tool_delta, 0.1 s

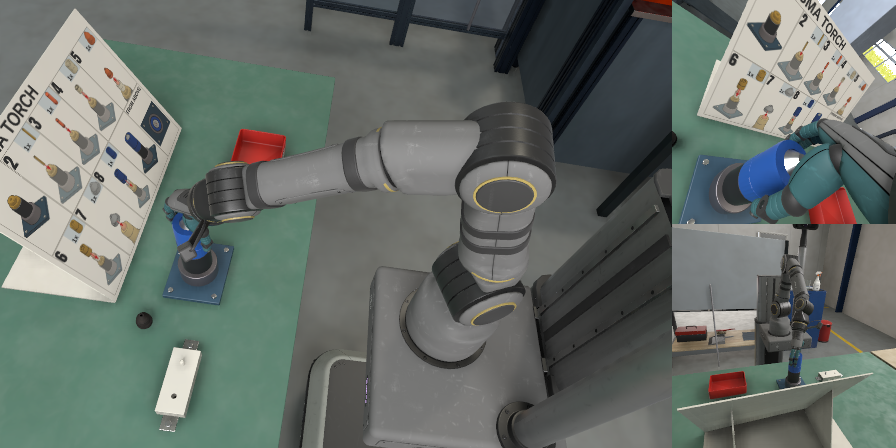R -149 675 428, 2 100 -1, -74 2 67, 61, tips 13 2 104, 18 76 105, 3 76 105. Base. Camera 815, 10 82 56, 99 -12 0

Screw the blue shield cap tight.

R498501498499499455499t500501500i499500500m500501500 B500500500
